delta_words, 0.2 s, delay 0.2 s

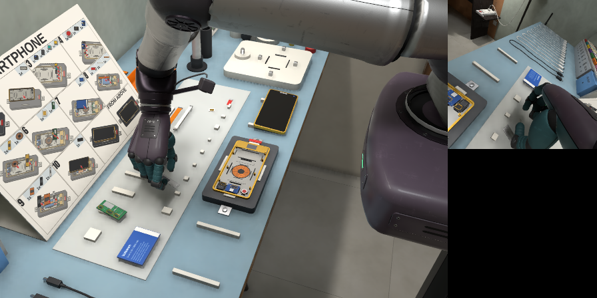R -109 637 627, 13 99 0, -23 3 -97, 13, tips 17 27 107, 17 67 108, 7 43 74, -10 40 66, -21 39 59. Camera 674, 0 66 75, 100 -1 0

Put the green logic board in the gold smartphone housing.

R left 94 down 4 near 39 tipnear 1 cw 16 tipleft 1t499499501i500500500m500500500r500500500l499500500
